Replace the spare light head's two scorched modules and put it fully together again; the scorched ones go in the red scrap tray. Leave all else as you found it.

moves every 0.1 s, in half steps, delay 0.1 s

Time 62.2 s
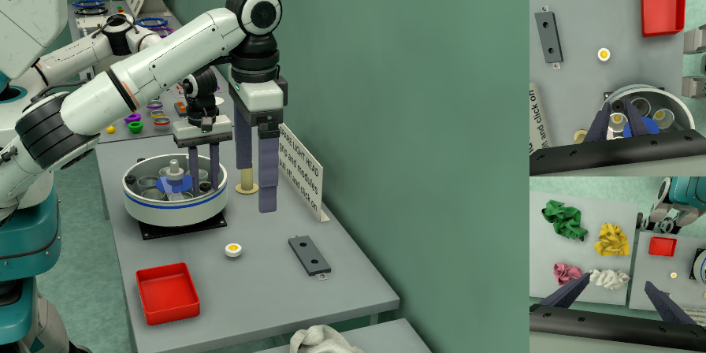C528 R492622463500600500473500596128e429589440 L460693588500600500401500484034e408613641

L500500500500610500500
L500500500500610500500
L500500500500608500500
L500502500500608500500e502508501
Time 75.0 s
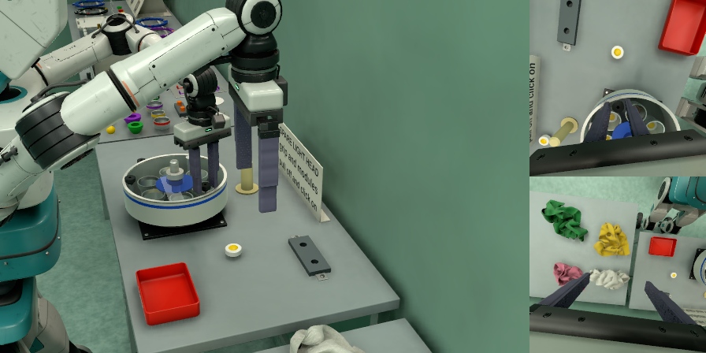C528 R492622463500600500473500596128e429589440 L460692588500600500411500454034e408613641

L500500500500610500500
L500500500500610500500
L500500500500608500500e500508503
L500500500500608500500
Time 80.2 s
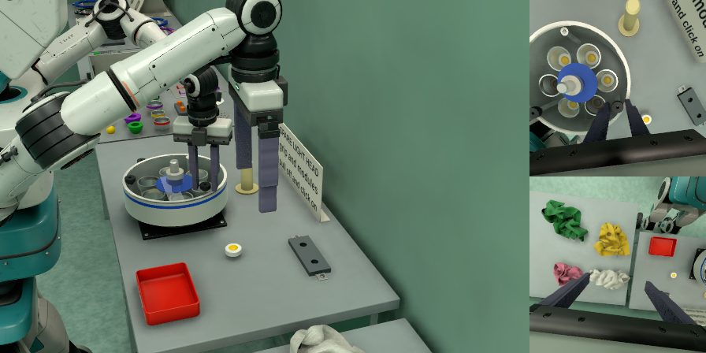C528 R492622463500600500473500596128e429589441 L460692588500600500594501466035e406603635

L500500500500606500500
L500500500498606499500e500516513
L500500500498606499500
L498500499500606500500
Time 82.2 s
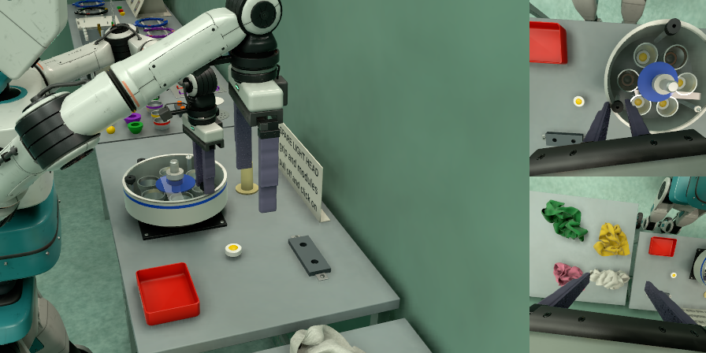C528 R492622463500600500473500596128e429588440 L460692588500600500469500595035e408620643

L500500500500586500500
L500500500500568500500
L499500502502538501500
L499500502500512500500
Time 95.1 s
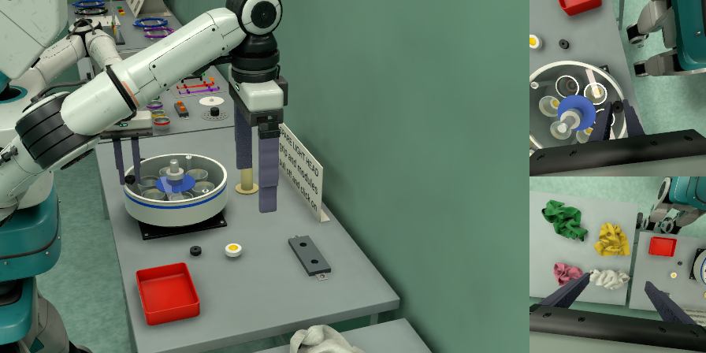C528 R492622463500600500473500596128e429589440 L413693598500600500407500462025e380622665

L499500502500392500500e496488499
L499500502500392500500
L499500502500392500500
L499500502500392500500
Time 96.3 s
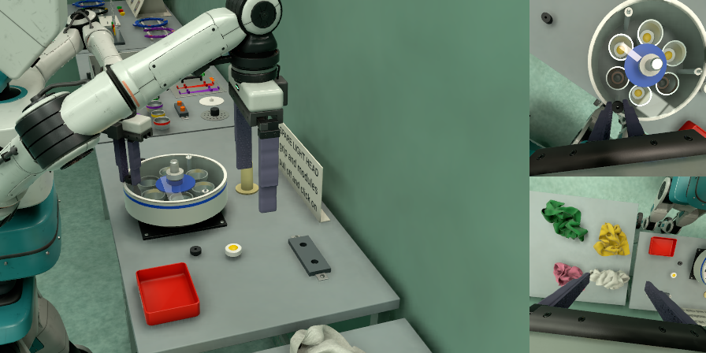C528 R492622463500600500473500596128e429589440 L413693598500600500596500472025e379616665

L498500499500436500510
L498500499500490500500e497494500
L498500499500542500500e499500502
L500500500500580500500
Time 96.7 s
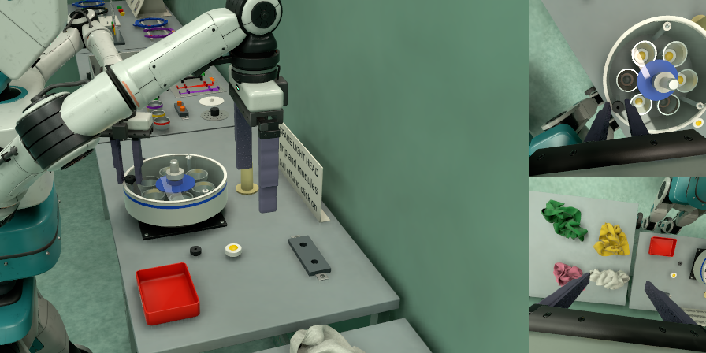C528 R492622463500600500473500596128e429589440 L413693598500600500599500483035e379616664

L502500501500600500500e500508503
L502500501498608499500
L500500500500610500500
L500500500500610500500e503506500
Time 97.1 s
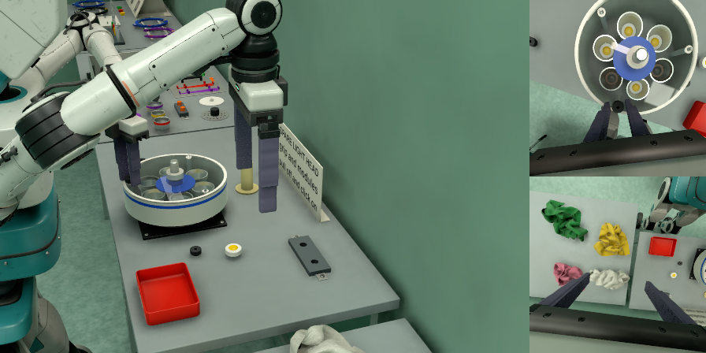C528 R492622463500600500473500596128e429589440 L413693598500600500557500418035e379618665

L501500498500608500500
L500500500500608500500
L500500500500610500500e500508503
L500500500500610500500
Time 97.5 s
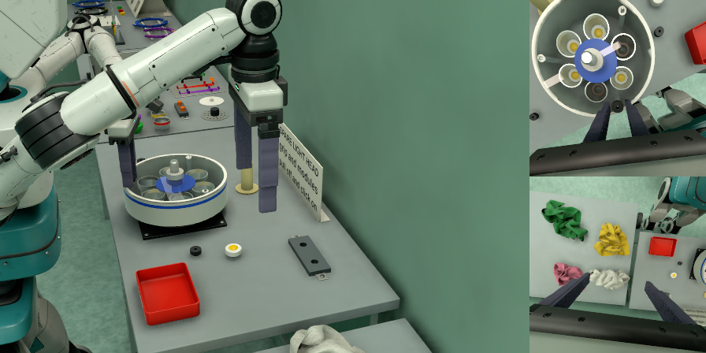C528 R492622463500600500473500596128e429589440 L413693598500600500477500403035e379620665

L500500500500608500500
L500500500500608500500e500502500
L499500502500610500500
L500500500500610500500
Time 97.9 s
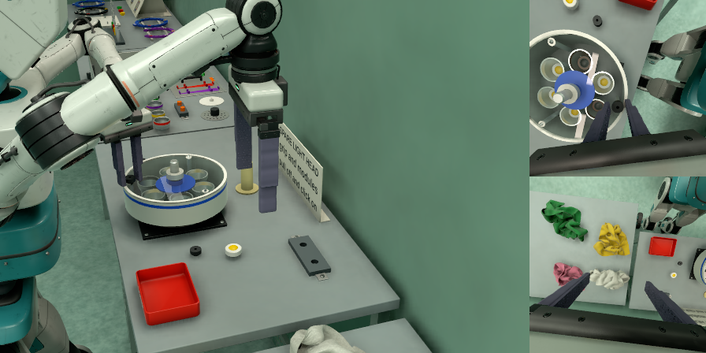C528 R492622463500600500473500596128e429589441 L413693598500600500413500451035e379621665

L500500500500608500500
L500500500500608500500e500502500
L500500500500610500500
L500500500500610500500
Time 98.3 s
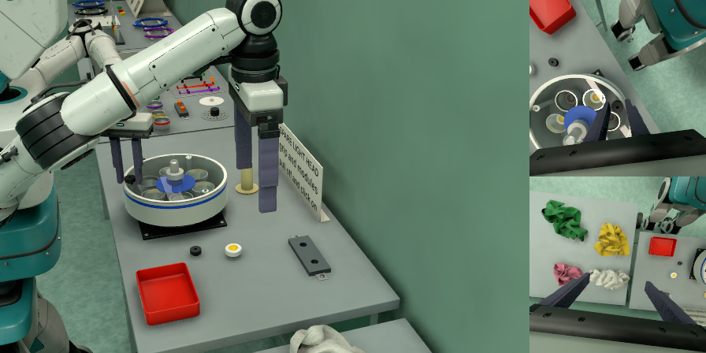C528 R492622463500600500473500596128e429589441 L413693598500600500405500532035e380623666

L500500500500610500500
L500500500502608501500e504506501
L500500500502608501500
L500500500500610500500
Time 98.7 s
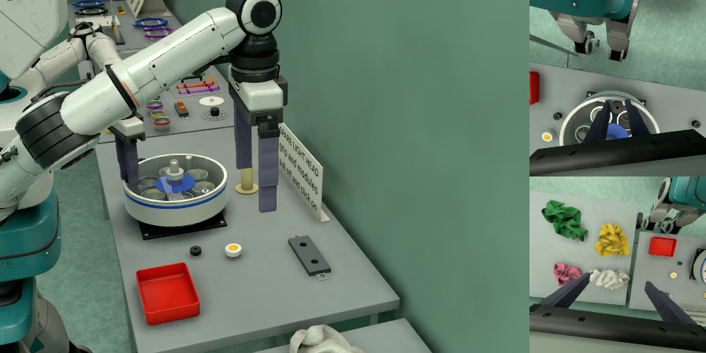C528 R492622463500600500473500596128e429589440 L413693598500600501459499591035e380625666

L500500500500610500500e499504502
L500500500500608500500
L500500500500606500483
L500500500500590500500e500502500
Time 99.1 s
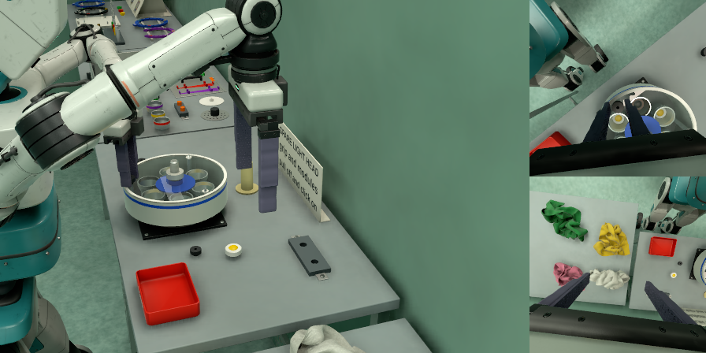C528 R492622463500600500473500596128e429589441 L413693598500600500540500592035e380626666

L500500500500570500500
L500500500500540500500
L500500500
hold
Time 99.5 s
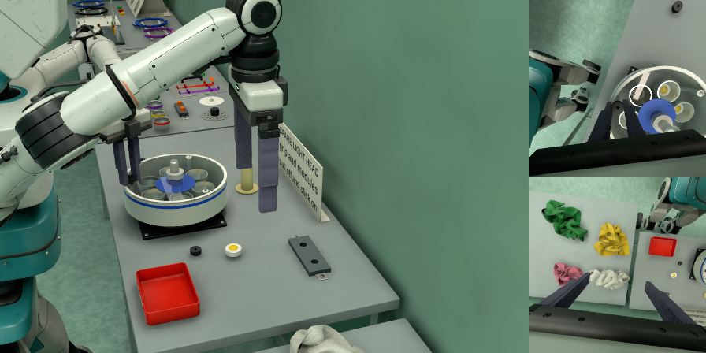C528 R492622463500600500473500596128e429589440 L413693598500600500568500574025e380627666

hold
L500500500500500500490
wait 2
L500500500500472500500
L500500500500442500500
L500500500500416500500
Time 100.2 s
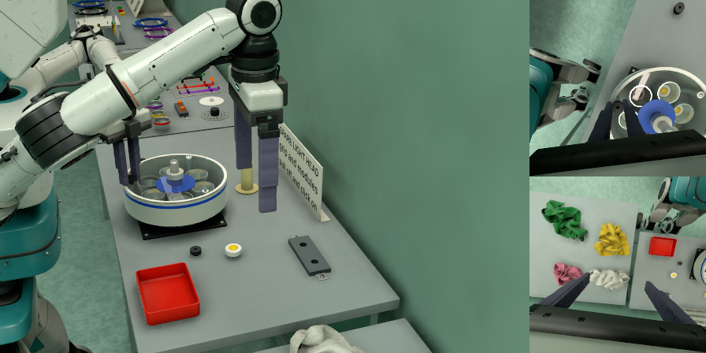C528 R492622463500600500473500596128e429589440 L413693598500600500556500583025e380627666

L500500500500400500500e500488497
L500500500500392500500
L500500500500390500500
L500500500500392500500
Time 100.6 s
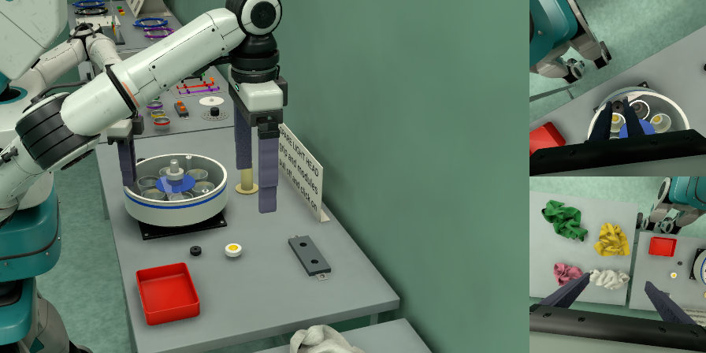C528 R492622463500600500473500596128e429589441 L413693598500600500483500599025e380625666

L500500500500392500500e500492500
L500500500500390500500
L499500502500390500500e498490499
L499500502500390500500
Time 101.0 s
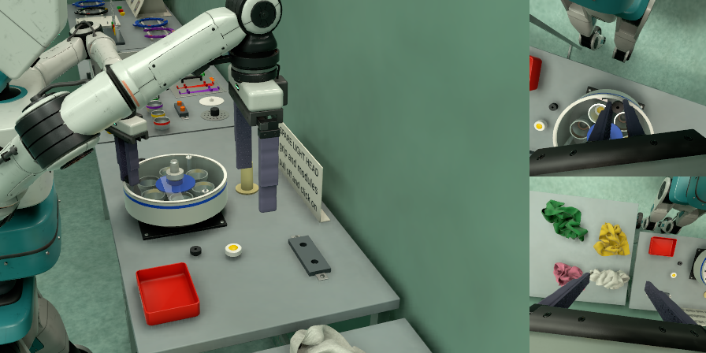C528 R492622463500600500473500596128e429588440 L413693598500600500416500554025e380623666

L499500502500390500500
L499500502500392500500e496488499
L499500502500392500500
L499500502500390500500
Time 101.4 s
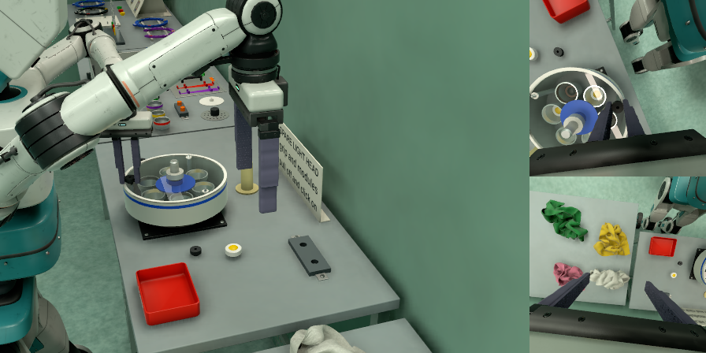C528 R492622463500600500473500596128e429589441 L413693598500600500403500475025e380621665

L499500502500390500500
L499500502500390500500e497490500
L499500502500390500500
L499500502500392500500
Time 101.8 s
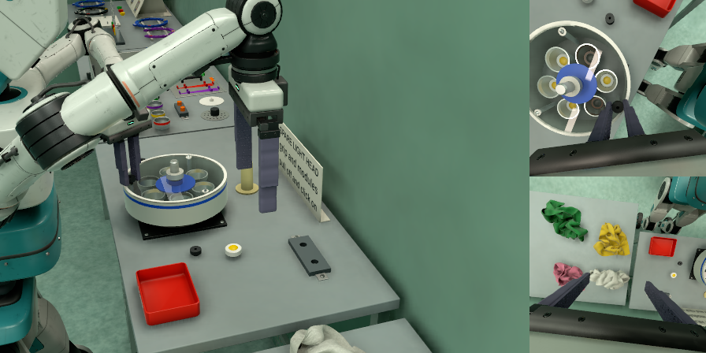C528 R492622463500600500473500596128e429588440 L413693598500600500454500411025e379620665

L499500502500392500500e496492499
L497500500500390500500
L497500500500390500500
L497500500500392500500e496486499
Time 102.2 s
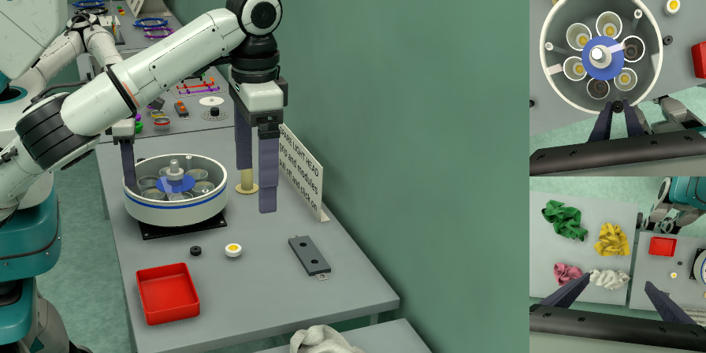C528 R492622463500600500473500596128e429589441 L413693598500600500535500406025e379618665

L498500499500392500500
L498500499500390500500
L498500499500392500500
L498500499500410500500
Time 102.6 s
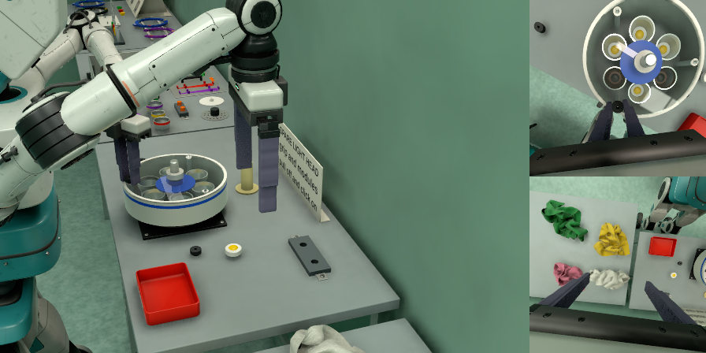C528 R492622463500600500473500596128e429589441 L413693598500600500593500463025e378616665

L500500500500436500510
L500500500500488500500e498492499
L500500500500542500500
L498500499500580500500
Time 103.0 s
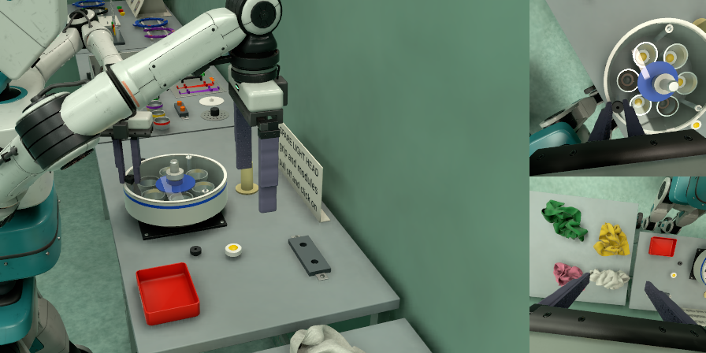C528 R492622463500600500473500596128e429589441 L413693598500600500599500490033e378616664

L500500500500600500500
L500500500500608500500
L502500501500610500500e500506503
L500500500498610499500
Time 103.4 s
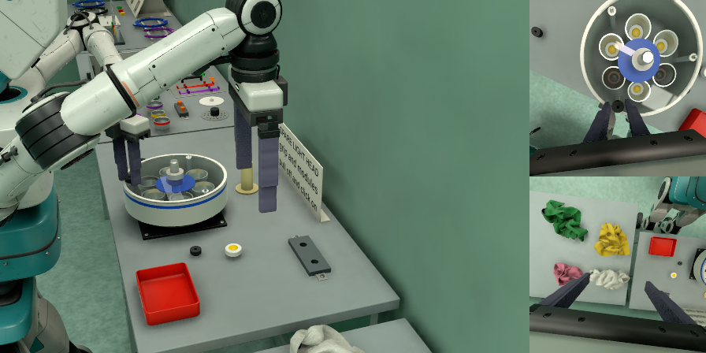C528 R492622463500600500473500596128e429589440 L413693598500600500565500424035e379618665

L500500500498610499500
L500500500500610500500e502506501
L502500501501608498500
L500500500500608500500
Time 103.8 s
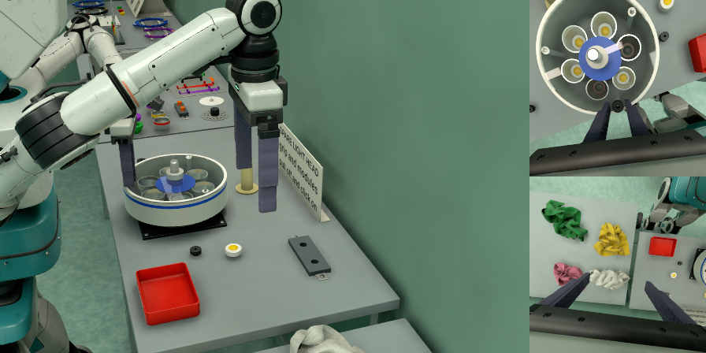C528 R492622463500600500473500596128e429589441 L413693598500600500487500401035e379620665

L500500500500610500500e502506501
L500500500500610500500
L500500500500608500500
L500500500500608500500e502508501
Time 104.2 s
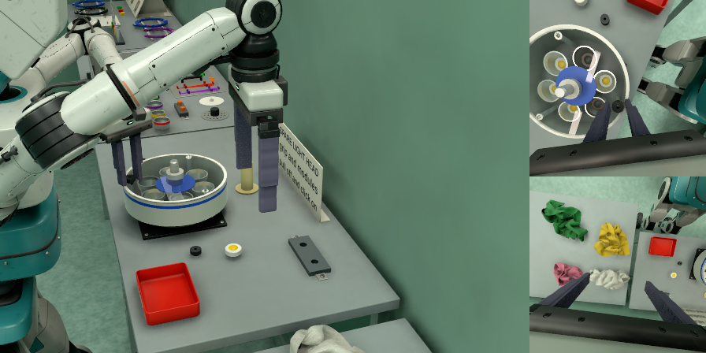C528 R492622463500600500473500596128e429589440 L413693598500600500418500443035e380622665

L500500500500610500500
L500500500500610500500e500502500
L500500500500608500500
L500500500500608500500
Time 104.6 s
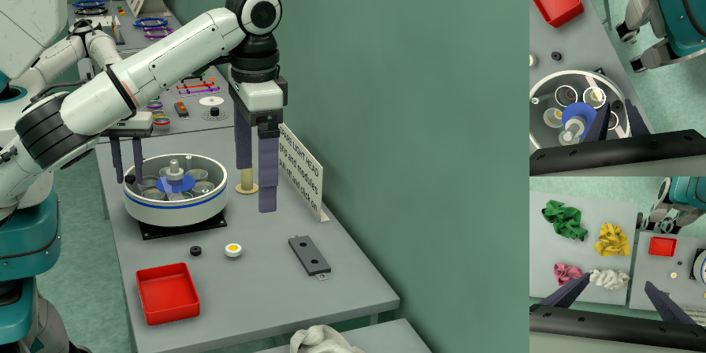C528 R492622463500600500473500596128e429589441 L413693598500600500402500522035e380623666

L500500500500610500500
L500500500500610500500e502506501
L500500500500608500500
L500502500500608500500
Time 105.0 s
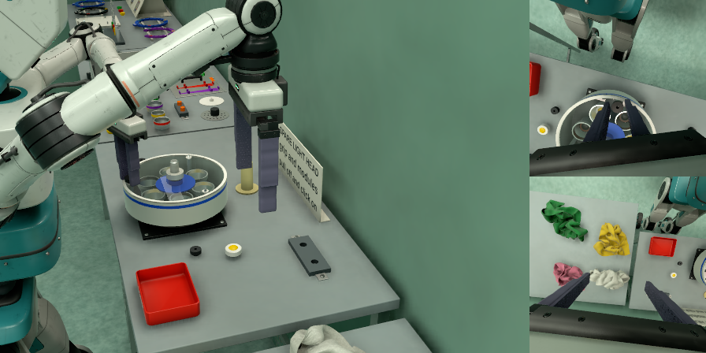C528 R492622463500600500473500596128e429588440 L413692598500600500451500587035e380625666

L500502500500610500500e501504498
L500500500500610500500
L500498500500606500483
L500500500500590500500
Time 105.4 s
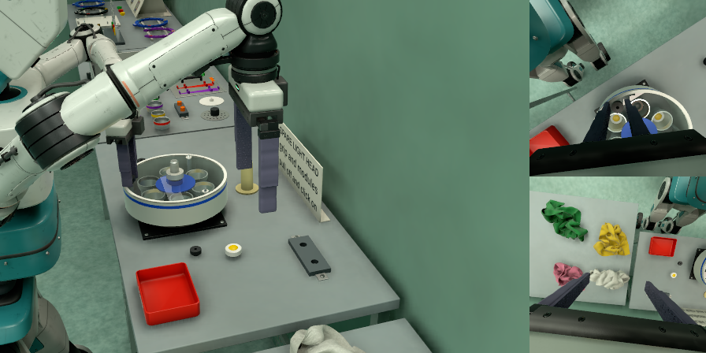C528 R492622463500600500473500596128e429589440 L413693598500600500531500595035e380626666

L500500500501570498500e501498498
L500500500501540498500
hold
hold
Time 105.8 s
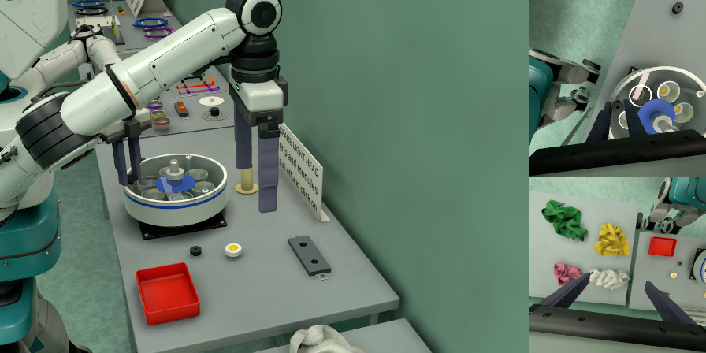C528 R492622463500600500473500596128e429589441 L413693598501600500568500573025e380626666

hold
hold
L500500500500472500490
L500500500500440500500
L500500500500416500500
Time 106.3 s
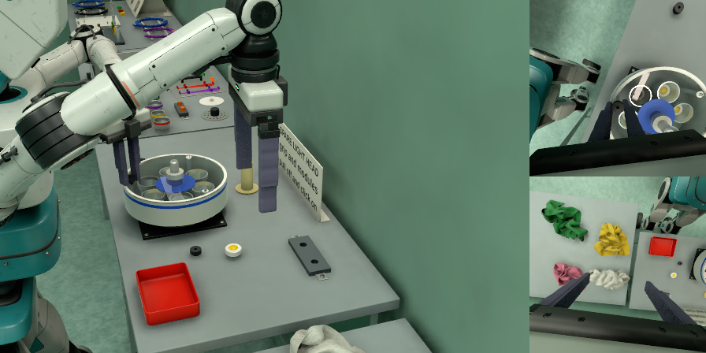C528 R492622463500600500473500596128e429589441 L413693598501600500556499583024e380626666

L500500500500400500500e500492500
L500500500500394500500
L500500500500392500500
L500500500500390500500e497488500
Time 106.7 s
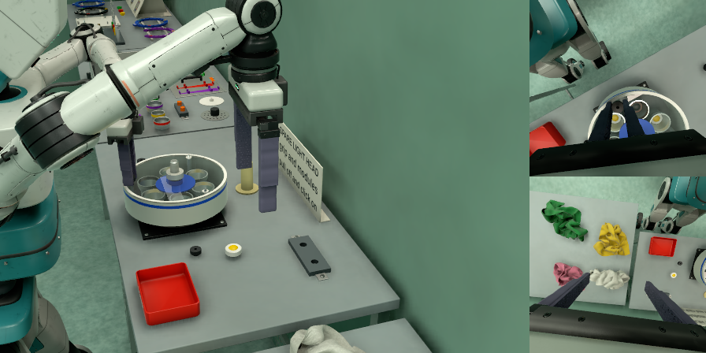C528 R492622463500600500473500596128e429589440 L413693598500600501484499599024e380625666

L500500500500390500500
L499500502500390500500
L499500502500390500500
L499500502500392500500e497492500
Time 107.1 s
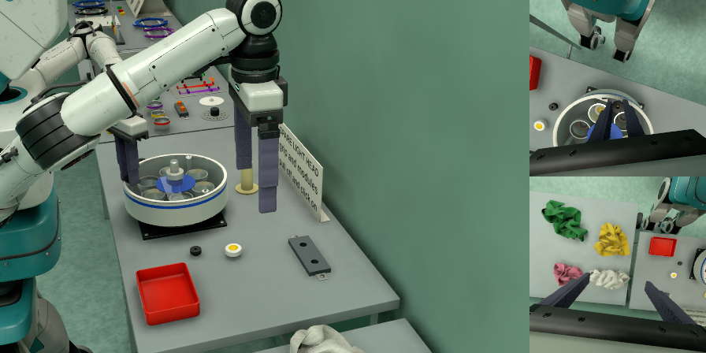C528 R492622463500600500473500596128e429589441 L413693598500600501416500554024e380623665

L499500502500392500500
L499500502500390500500
L499500502500390500500e494488501
L499500502500390500500
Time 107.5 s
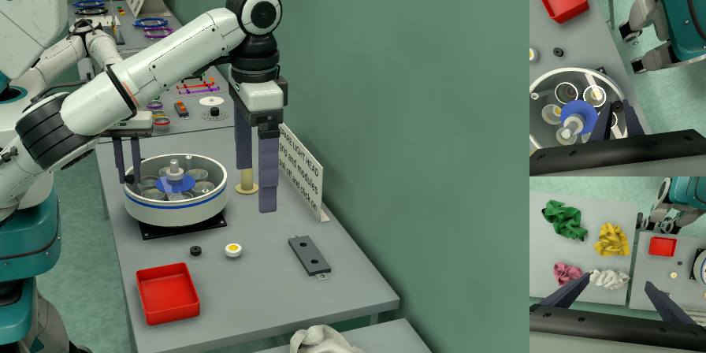C528 R492622463500600500473500596128e429589441 L413693598499600500403499475024e380621665

L499500502500390500500
L499500502500390500500
L499500502500392500500e496488499
L499500502500392500500
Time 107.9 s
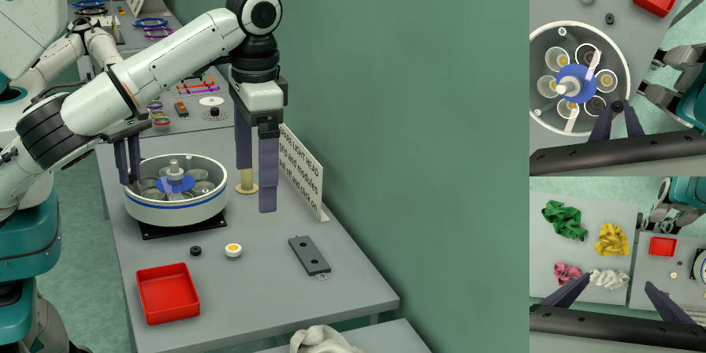C528 R492622463500600500473500596128e429589441 L413692598499600500454499411024e379620665

L499500502500390500500
L499500502500390500500
L500500500500390500500e500490497
L500500500500390500500
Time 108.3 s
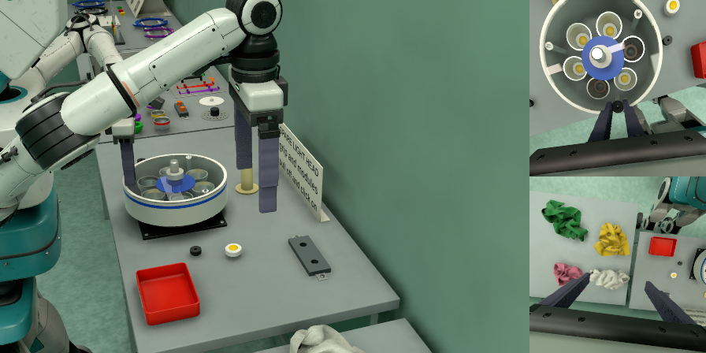C528 R492622463500600500473500596128e429589440 L413692598500600499535499406024e378618665

L500500500500392500500
L500500500500392500500e498486496
L500500500500394500500
L500500500500408500500
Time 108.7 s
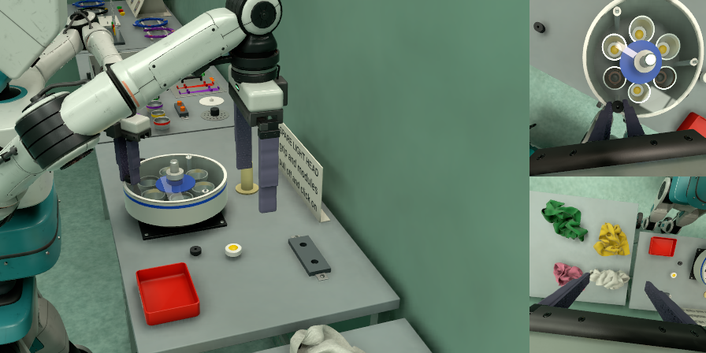C528 R492622463500600500473500596128e429589440 L413692598500600499593499462024e378616665

L500500500500434500510
L500500500500488500500
L500500500500542500500
L500500500500582500500
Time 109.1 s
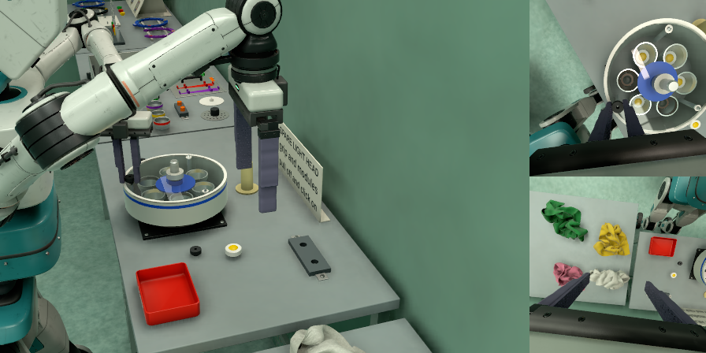C528 R492622463500600500473500596128e429589440 L413692598501600500600499490024e378616665

L500500500500602500500e503506500
L500500500500608500500
L500500500500608500500
L500500500500608500500e502506501
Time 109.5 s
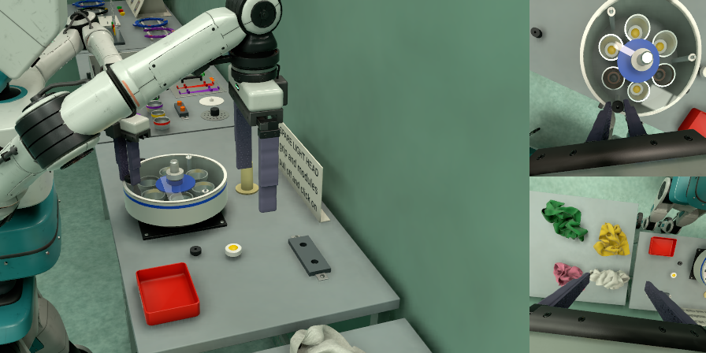C528 R492622463500600500473500596128e429589440 L413692598500600499565500424034e379618665

L500500500500610500500
L500500500500610500500
L500500500500610500500e502508501
L500500500500608500500
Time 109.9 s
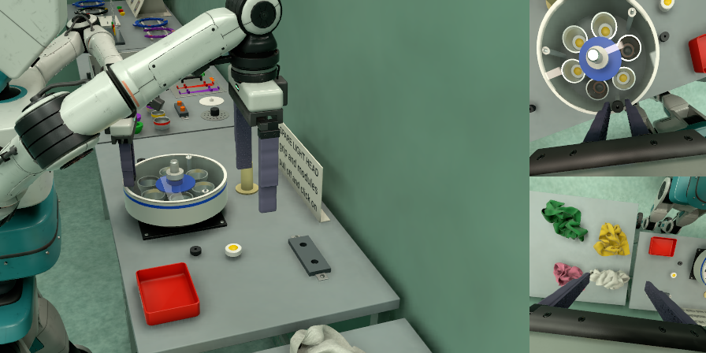C528 R492622463500600500473500596128e429589440 L413692598499600500488500401034e379620665

L500500500500608500500
L500500500500610500500e500506503
L499500502500610500500
L500500500500610500500
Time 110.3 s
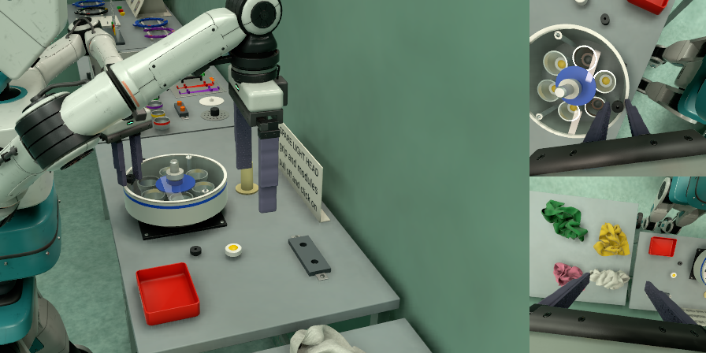C528 R492622463500600500473500596128e429589440 L413692598500600500418500443034e380621665

L500500500500608500500e500502500
L500500500500608500500
L500500500500610500500
L500500500499610502500
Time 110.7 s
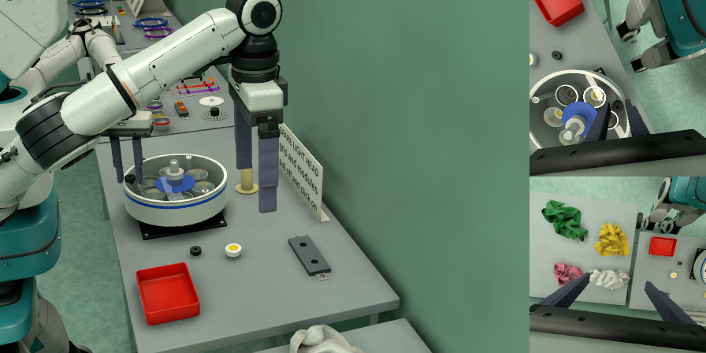C528 R492622463500600500473500596128e429589441 L413692598500600500402500522034e380623666

L500500500500608500500e500502500
L500500500500608500500
L500500500500610500500
L500500500500610500500
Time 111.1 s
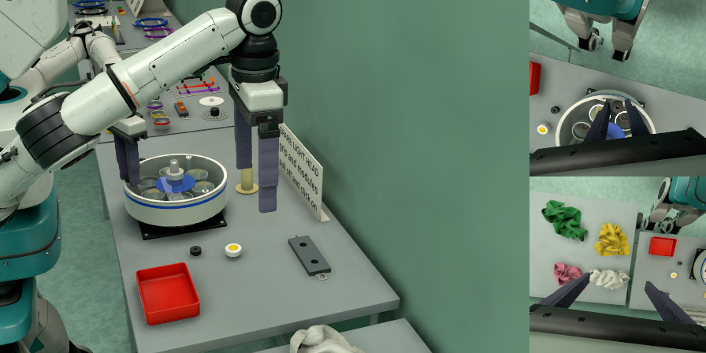C528 R492622463500600500473500596128e429589441 L413692598500600500450500587034e380625666

L500500500500608500500e502506501
L500500500500608500500
L500502500500606500483
L500500500500592500500e500504500
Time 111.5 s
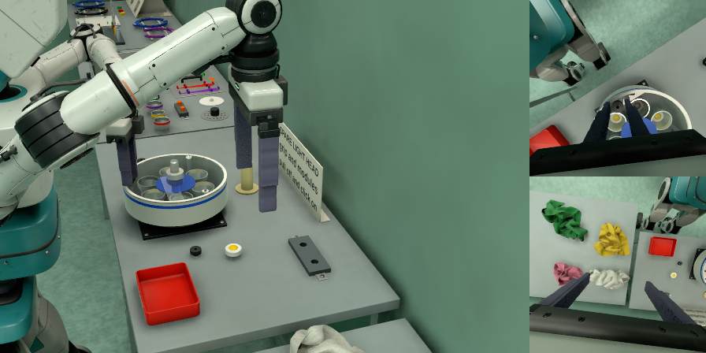C528 R492622463500600500473500596128e429588440 L413692598500600500531500595034e380627666

L500500500501570498500
L500500500501538498500
L500500500500512500500
hold
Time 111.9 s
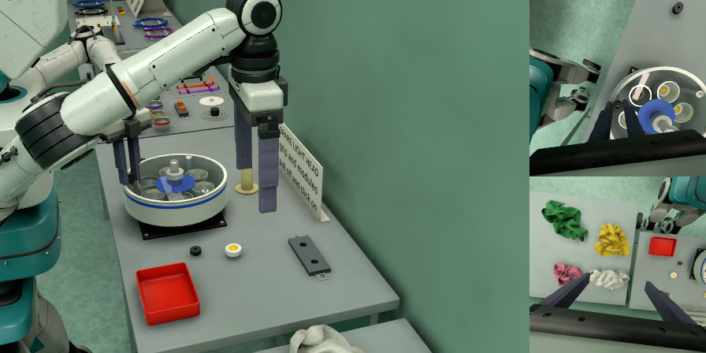C528 R492622463500600500473500596128e429589440 L413692598500600500567500574025e380627666

hold
L500500500500500500490
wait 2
L500500500500472500500
L500500500500442500500
L500500500500418500500e500488497
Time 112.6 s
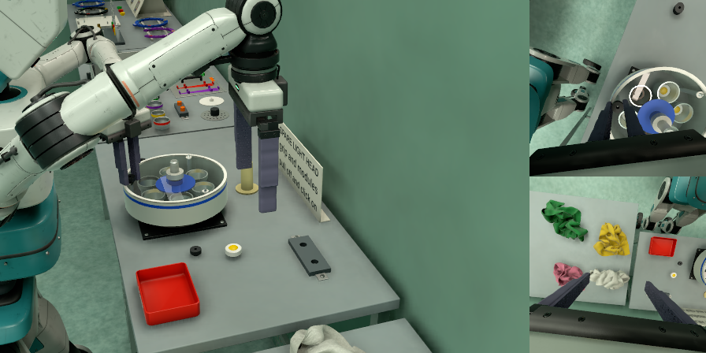C528 R492622463500600500473500596128e429589440 L413692598500600500556500583024e380627666

L500500500500400500500
L500500500500392500500
L500500500500390500500
L500500500500390500500e500492500
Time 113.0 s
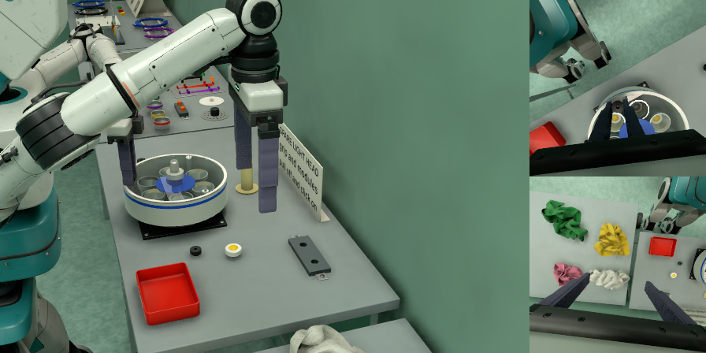C528 R492622463500600500473500596128e429589441 L413692598500600500484500599024e380625666

L500500500500392500500
L499500502500392500500
L499500502500390500500e497492500
L499500502500390500500
